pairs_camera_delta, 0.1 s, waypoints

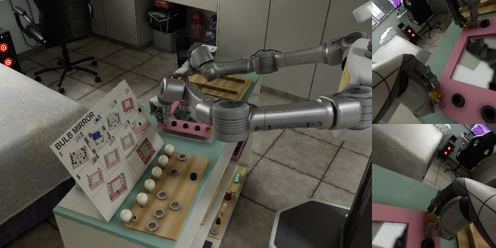R -21 -145 1672, 1 81 59, -72 -40 56, 22, tips 15 31 134, 26 69 136, 7 70 135, -11 43 71. L -94 -16 1496, 1 81 59, 54 49 -68, 24, tips 15 -31 134, 25 -71 135, 6 -69 135, -11 -43 70. Base. Camera 1740, -1 -81 -59

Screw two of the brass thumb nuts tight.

R: position x=+1 y=-1 z=+1 rotation rx=+0.3 ry=+0.7 rz=+0.6 grip=-17 thumb thumb_x=+0 thumb_y=+2 thumb_z=+0 index index_x=+0 index_y=-5 index_z=+0 middle middle_x=+0 middle_y=-3 middle_z=+0 ring ring_x=+0 ring_y=+0 ring_z=-1 | L: position x=+1 y=-1 z=+1 rotation rx=+0.0 ry=+0.6 rz=+0.5 grip=-2 thumb thumb_x=+1 thumb_y=-4 thumb_z=-1 index index_x=+0 index_y=+2 index_z=+0 middle middle_x=+0 middle_y=+3 middle_z=+0 ring ring_x=+0 ring_y=+0 ring_z=+1 | base forward=+0 left=+1 turn_left=+0.0
